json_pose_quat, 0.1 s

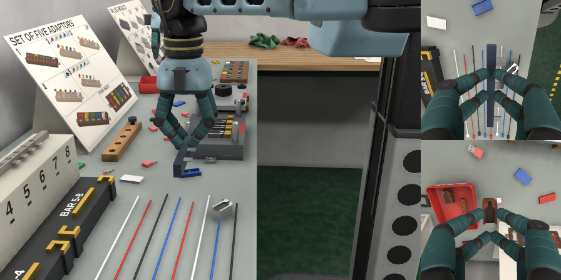R 537 -315 136, 7 2 -100, -10 99 1, 14, tips 19 -16 130, 19 14 130, -19 6 127, -19 -6 127. L 355 348 135, 0 0 -100, -100 1 0, 5, tips 18 11 130, 19 -10 130, -19 -10 130, -19 11 130. Base. Camera 250 968 392, 10 -92 -39, -99 -10 -2
{"right": {"position": [0.537, -0.315, 0.136], "rotation": [0.034, -0.051, 0.998, 0.006], "gripper": 0.014, "thumb": [0.019, -0.016, 0.130], "index": [0.019, 0.014, 0.130], "middle": [-0.019, 0.006, 0.127], "ring": [-0.019, -0.006, 0.127]}, "left": {"position": [0.355, 0.348, 0.135], "rotation": [0.001, -0.705, 0.709, -0.001], "gripper": 0.005, "thumb": [0.018, 0.011, 0.130], "index": [0.019, -0.010, 0.130], "middle": [-0.019, -0.010, 0.130], "ring": [-0.019, 0.011, 0.130]}, "base": [0.000, 0.000, 0.000]}

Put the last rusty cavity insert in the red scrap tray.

{"right": {"position": [0.573, -0.375, 0.135], "rotation": [0.046, -0.065, 0.997, 0.003], "gripper": 0.000, "thumb": [0.019, -0.004, 0.125], "index": [0.018, -0.007, 0.120], "middle": [-0.019, -0.005, 0.122], "ring": [-0.019, 0.005, 0.122]}, "left": {"position": [0.355, 0.348, 0.137], "gripper": 0.000, "thumb": [0.019, -0.012, 0.118], "index": [0.018, 0.027, 0.103], "middle": [-0.018, 0.028, 0.100], "ring": [-0.018, -0.027, 0.100]}}
